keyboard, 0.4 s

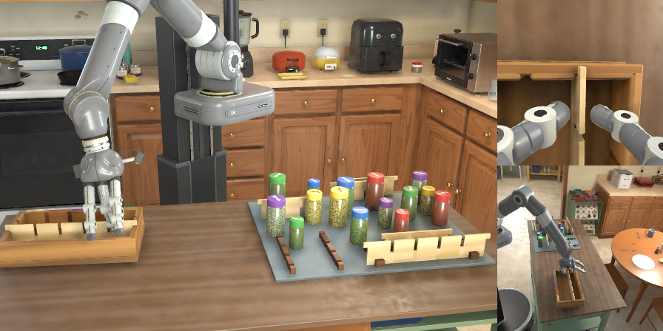R -319 584 1195, 20 97 -17, 5 -18 -98, 20, tips 0 -22 176, 30 116 163, 0 20 178, -30 120 161. Base. Camera 660, 0 35 94, 100 0 0

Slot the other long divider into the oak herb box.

> r14 index 0 4 -2 ring 0 1 -1
